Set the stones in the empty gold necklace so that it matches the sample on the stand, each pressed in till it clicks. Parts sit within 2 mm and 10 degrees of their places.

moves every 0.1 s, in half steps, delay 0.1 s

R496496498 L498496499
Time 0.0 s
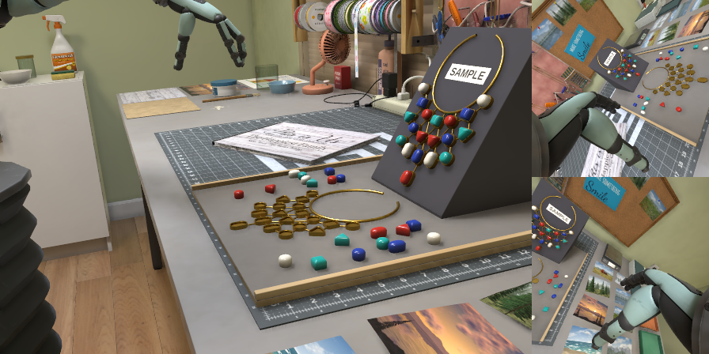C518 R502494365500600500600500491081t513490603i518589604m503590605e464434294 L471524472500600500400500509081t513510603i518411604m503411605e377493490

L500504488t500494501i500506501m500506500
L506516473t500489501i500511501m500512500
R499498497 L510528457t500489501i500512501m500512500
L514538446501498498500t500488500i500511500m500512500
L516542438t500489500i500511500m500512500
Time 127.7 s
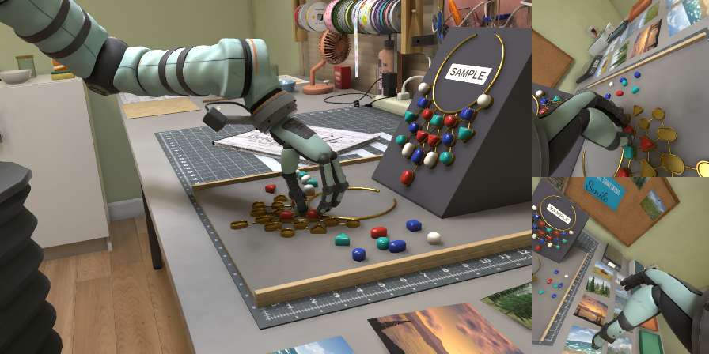C518 R502494365500600500600500491081t513490603i518589604m503590605e464434295 L506567418500600500412500547020t513477604i517445605m504443605e428522476

L498474499500498500500
L503470495499492502500
L511472492500486500500
L525478488500478500500
L535484483500468500500
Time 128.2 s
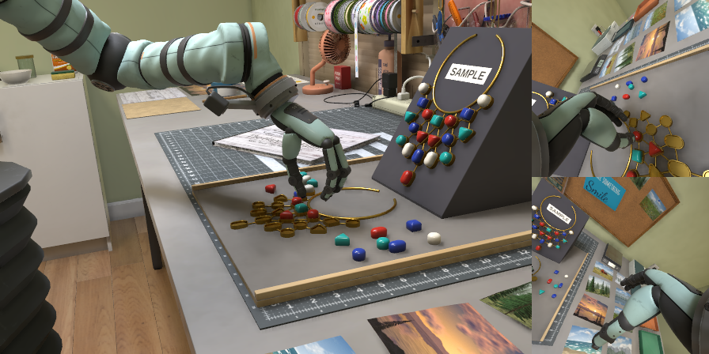C518 R502494365500600500600500491081t513490603i518589604m503590605e464434295 L508561418500600500409500542021t513478604i517444605m504444605e431521476

L544488479500464500500
L549488477501464498500
L552492476501464498500
L552498476500464500500
L552502476501464498500
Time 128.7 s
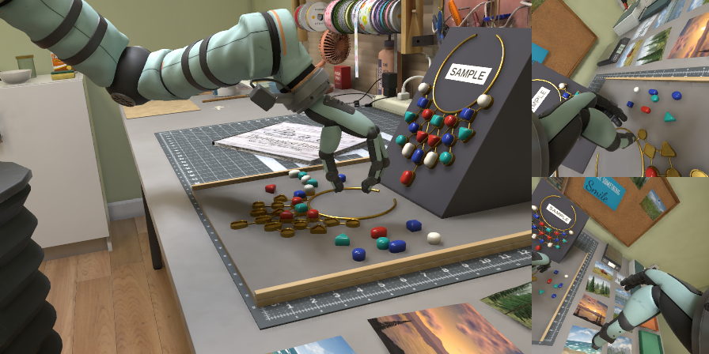C518 R502494365500600500600500491081t513490603i518589604m503590605e464434295 L521559412500600500401500510021t513478604i517444605m504444605e442526464

L552506476501464498500
L544508479501464498500
L535508483501466498500
L523506488501472498500
L514502492501480498500
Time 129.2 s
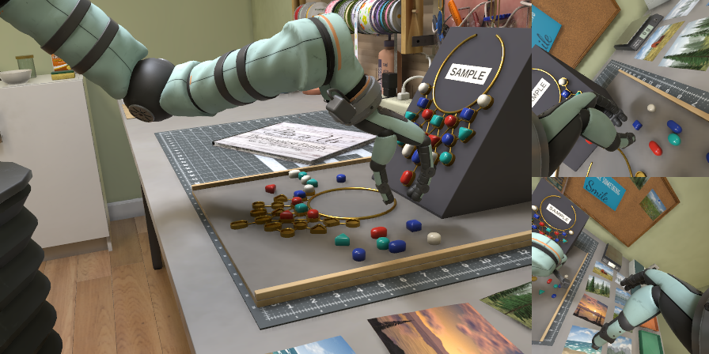C518 R502494365500600500600500491081t513490603i518589604m503590605e464434295 L534561407500600500403500476021t513478604i517444605m504444605e453530447

L505500496
L499498497500498500500
hold
L498498499
hold
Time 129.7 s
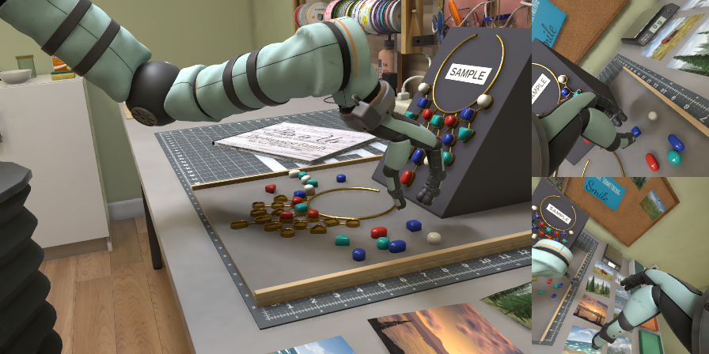C518 R502494365500600500600500491081t513490603i518589604m503590605e464434295 L536562406500600500406500467021t513478604i517444605m504444605e454530442

hold
hold
L498520499500502500500
L499540497500504500500
L499530497
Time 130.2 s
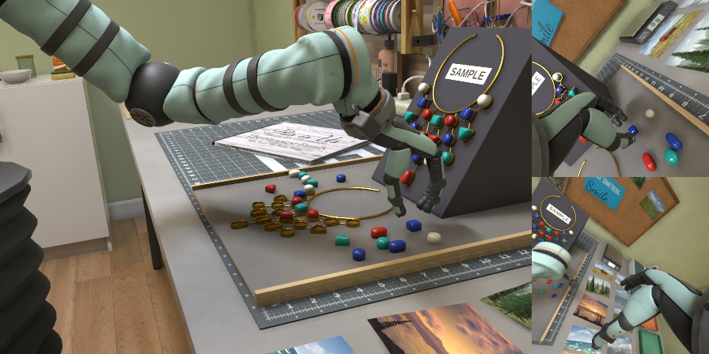C518 R502494365500600500600500491081t513490603i518589604m503590605e464434295 L536566406500600500405500468021t513478604i517444605m504444605e454530442

L498512499
L498502499
L498498499
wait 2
Lt500495500i500504500m500504500
hold
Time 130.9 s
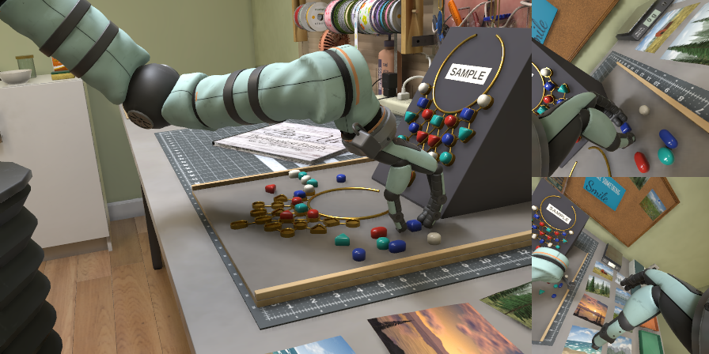C518 R502494365500600500600500491081t513490603i518589604m503590605e464434295 L537570406500600500405500469021t513478604i517444605m504444605e453531442

Li500505500m500504500
Lt500496500i500505500m500504500
Lt500496500i500505500m500504500
Lt500501500i501500500m500505500
Lt500497499i500502499m500500499
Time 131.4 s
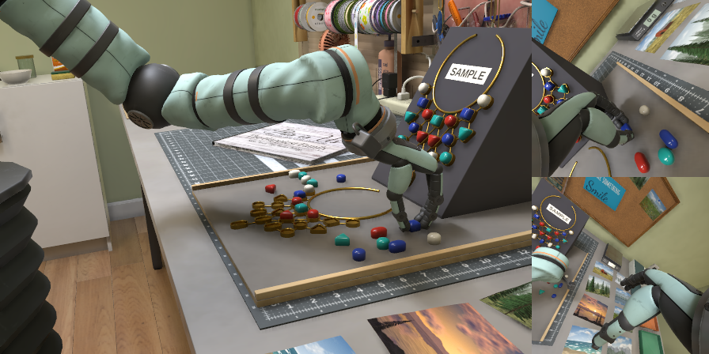C518 R502494365500600500600500491081t513490603i518589604m503590605e464434295 L537570406500600500405500469012t513473605i517449606m504449605e453531442

Lt500494498i500503498m500500499
L498494499i500503499
L498492499m500501500
L498486499t501496499
L496478498i499504499
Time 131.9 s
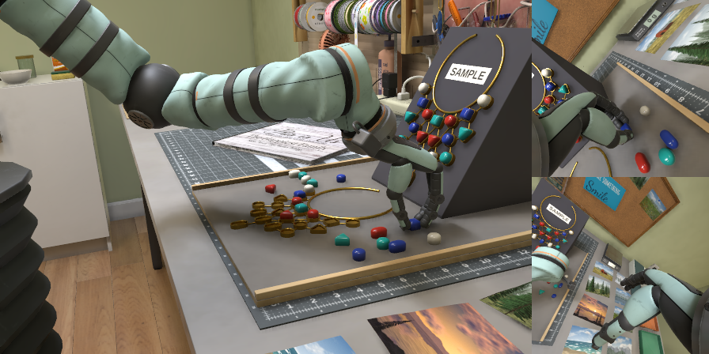C518 R502494365500600500600500491081t513490603i518589604m503590605e464434295 L537569406500600500405500469011t513473604i518449605m503449605e453531442

L490474501
L479470505t500496499
L459474512
L434484521500498500500e458518534
L419494526500496500500e445520538
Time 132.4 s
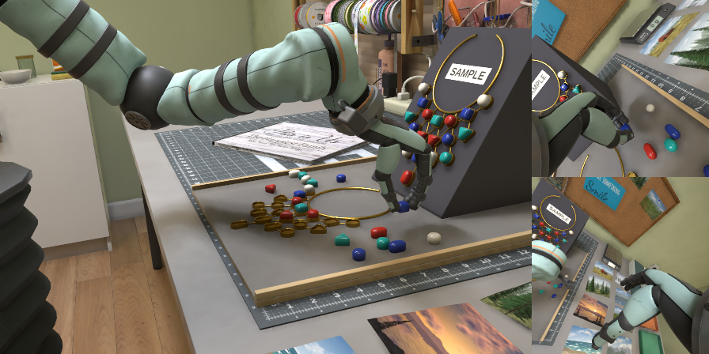C518 R502494365500600500600500491081t513490603i518589604m503590605e464434295 L532563407500600500405500469011t513473604i517450605m503449605e450532445

L419504526t500495499m500502499e439522532
L433510522502498501500e447516526
L453512515502498501500e465510517
L474508506
L488504500
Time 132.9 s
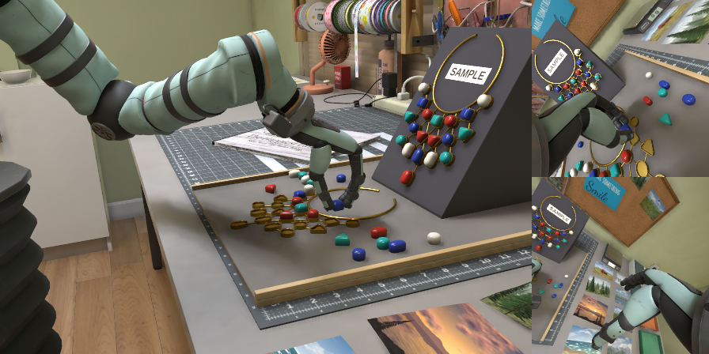C518 R502494365500600500600500491081t513490603i518589604m503590605e464434295 L513565414501600500406501467011t513473604i517450605m503449605e436537454

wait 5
L498498499
hold
hold
hold
L498500499500514500500
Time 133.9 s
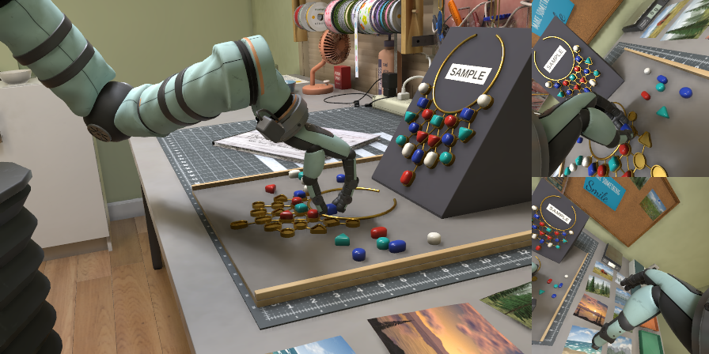C518 R502494365500600500600500491081t513490603i518589604m503590605e464434295 L512566414500600500406500467011t513473604i517450605m503449605e434537454

L499504502500526500500
L499506502500518500500
L498508499
L498508499
L498506499
